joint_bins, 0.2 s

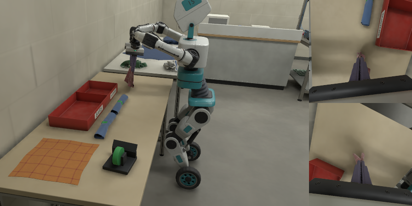R joints 111 15 -101 79 111 -82 -45, 509 -20 168, 6 10 -99, -95 -29 -9, 2. L joints 118 27 -106 97 109 -84 -7, 469 108 168, 8 2 -100, 95 29 9, 2. Torso joints 294. Base. Camera 43 1951 770, 12 -90 -42, -99 -16 5

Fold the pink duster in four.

127 122 127 122 126 131 142 0 124 133 129 122 122 128 104 0 128 128 128 128
